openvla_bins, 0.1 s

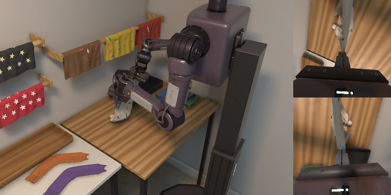R -71 -58 1640, -28 80 53, -88 -43 19, 1. L -158 47 1474, -21 71 67, 88 43 -19, 2. Base. Camera 1822, 3 -84 -54

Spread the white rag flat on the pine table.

126 119 123 130 128 133 0 124 120 124 129 128 133 0 128 128 128
